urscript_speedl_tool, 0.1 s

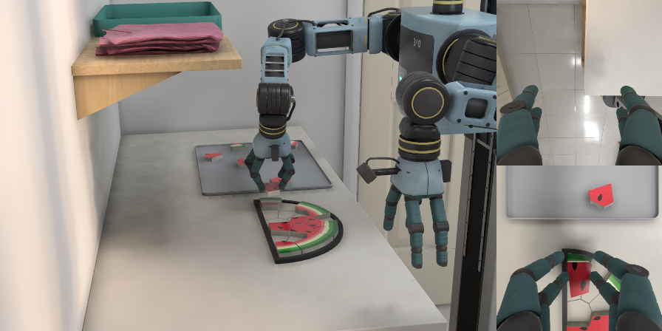R 41 531 1483, -3 94 33, 99 -1 13, 40, tips 19 -28 131, 19 28 131, -19 23 135, -19 -23 134. L 243 440 944, 0 100 0, -12 0 99, 112, tips 19 66 131, 19 -66 131, -19 -66 131, -19 66 131. Base. Camera 602, -1 32 95, 100 2 0

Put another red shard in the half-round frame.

speedl(in_tool([-0.077, -0.006, 0.036, -0.06, -0.02, 0.11]), a=5) # right
rq_move(163) # right
set_thumb([0.000, 0.000, 0.000]) # right
set_index([0.000, 0.000, 0.000]) # right
set_middle([0.000, 0.000, 0.000]) # right
set_ring([0.000, 0.000, 0.000]) # right
speedl(in_tool([0.000, 0.000, 0.000, 0.00, 0.00, 0.00]), a=5) # left
rq_move(0) # left
set_thumb([0.000, 0.000, 0.000]) # left
set_index([0.000, 0.000, 0.000]) # left
set_middle([0.000, 0.000, 0.000]) # left
set_ring([0.000, 0.000, 0.000]) # left
set_base([0.000, 0.000, 0.00])
